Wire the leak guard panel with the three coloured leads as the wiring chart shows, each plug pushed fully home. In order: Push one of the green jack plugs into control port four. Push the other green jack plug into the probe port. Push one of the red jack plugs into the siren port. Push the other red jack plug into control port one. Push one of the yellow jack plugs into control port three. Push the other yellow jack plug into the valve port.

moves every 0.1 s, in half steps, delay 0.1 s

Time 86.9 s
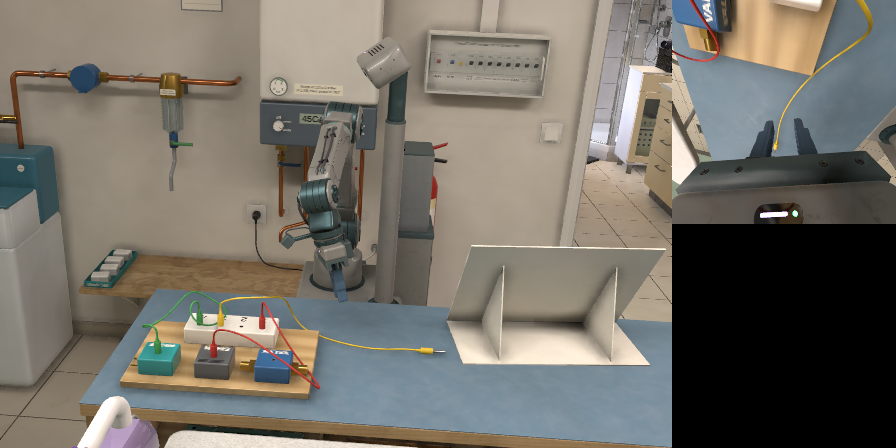C521 R519682599534593490483517597028e509605688

R617538479520516444500e499530443
R611528482520518447500
R599512489517514456500
R578500497513510466500
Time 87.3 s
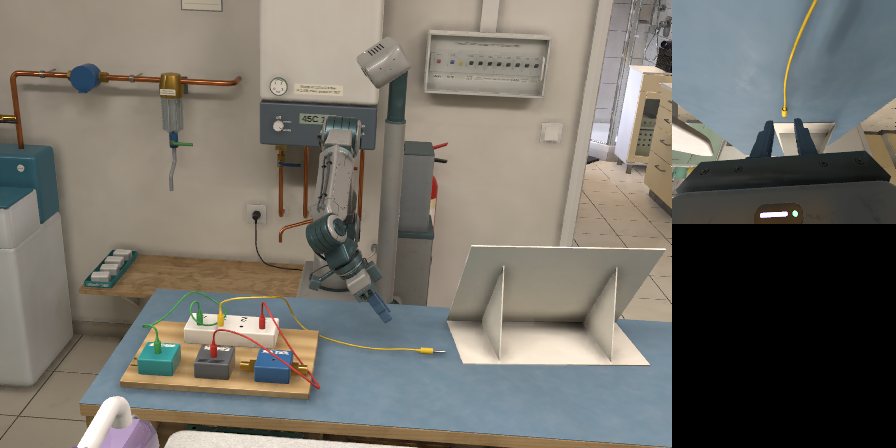C521 R544688595567574497499505600028e508610678

R551500502507506479500
R528506502503504489500
R513504501
hold
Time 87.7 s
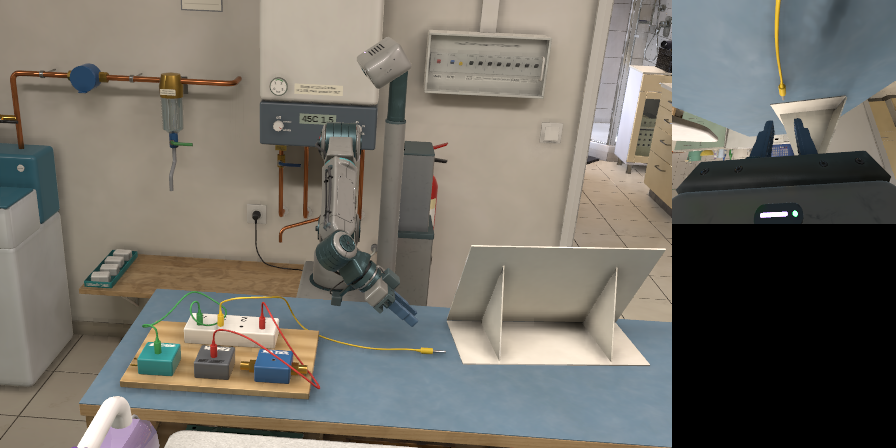C521 R554688596576565498503500600028e508611676

hold
hold
hold
R511520500
R525542499
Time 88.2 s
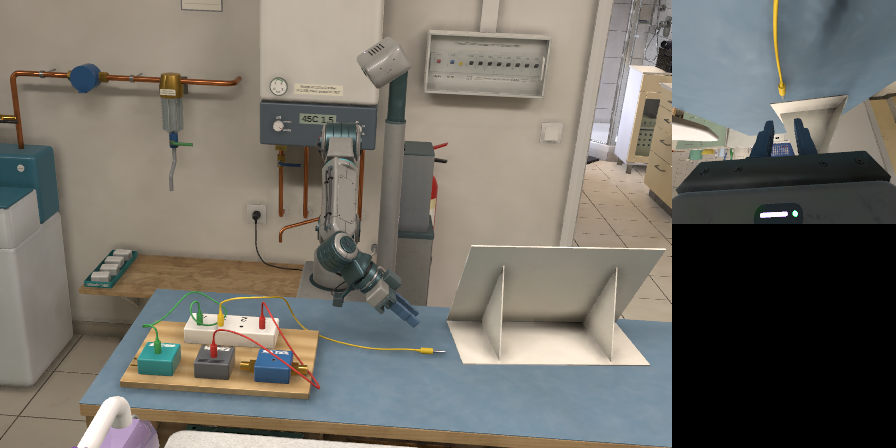C521 R555690596576564497503500600028e509612675

R534562499
R531570499
R520558499500502500500
R508540500e509514484
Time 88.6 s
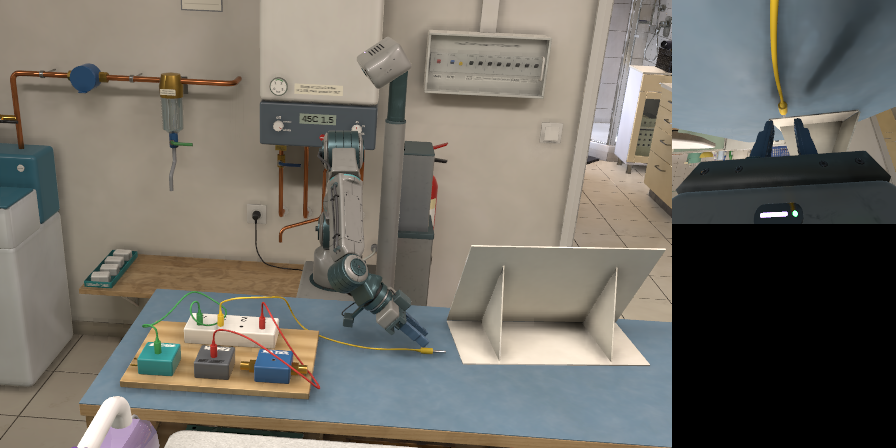C521 R561704595576564497504500600028e510616670

R503524503
R501514501
R500506500
hold
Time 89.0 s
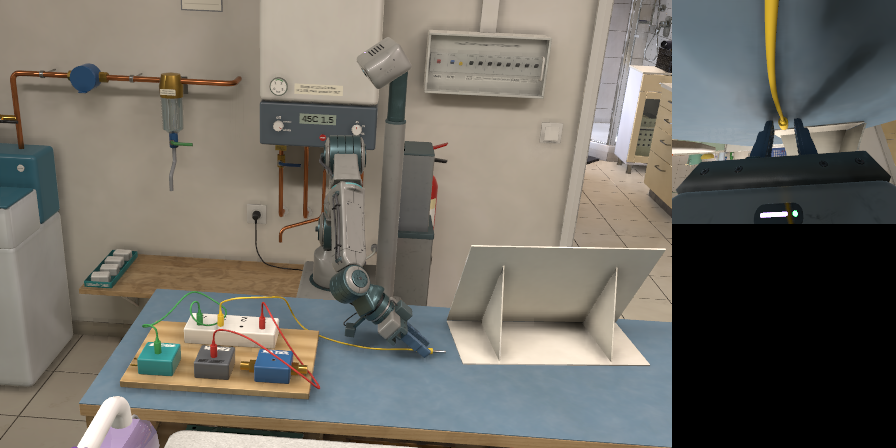C521 R561707595576564497504500600028e511618668

hold
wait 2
R499500501500500500472
hold
hold
